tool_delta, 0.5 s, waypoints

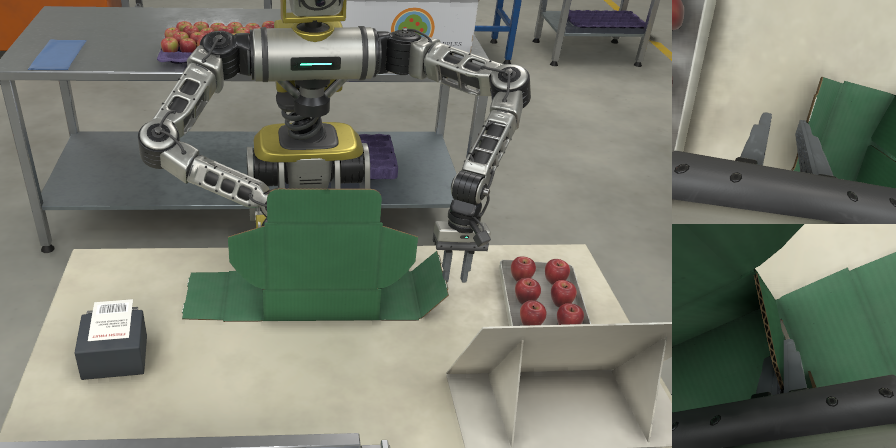R -112 1044 1226, -5 92 -38, -99 0 14, 3. L 290 993 1252, -4 99 -16, -100 -5 -6, 30. Base. Camera 1062, 2 57 82, 100 -3 0

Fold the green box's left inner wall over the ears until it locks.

R492499512500502499497 L513584458476517495580 B499500500
